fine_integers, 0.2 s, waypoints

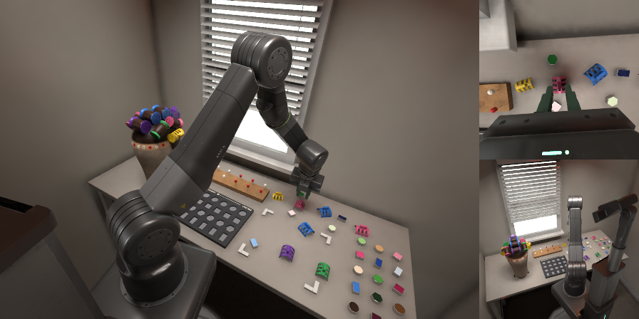R 517 -359 74, 25 -5 -97, -21 -98 0, 24. Base. Camera -203 -259 672, 81 19 -56, 26 -96 6
51735,-35902,7375,30722,-3221,4011,2366,0,0,0

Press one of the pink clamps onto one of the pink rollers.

51783,-35777,7376,30720,-3229,4009,2366,-3,-1,0
